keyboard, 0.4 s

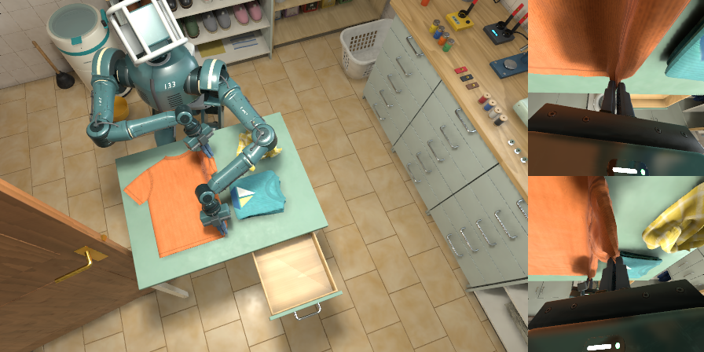R -223 1248 645, 35 87 -34, 69 0 72, 3. L -160 1341 345, 26 86 -44, 95 -16 25, 5. Base. Camera 2184, 0 92 40, 100 0 0

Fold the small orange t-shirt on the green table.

R> a27 r6 s9 i2 e3 j2 x3 L> a2 s1 l1
